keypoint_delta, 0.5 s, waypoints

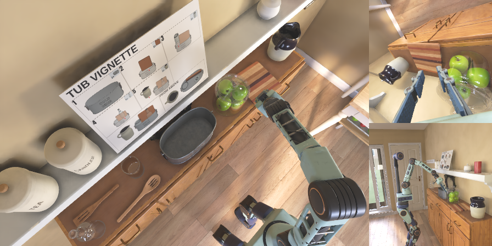R 369 957 509, 13 77 62, -65 54 -53, 36. Base. Camera 1154, 0 93 36, 100 0 0

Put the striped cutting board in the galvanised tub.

R531530552479535464482491507
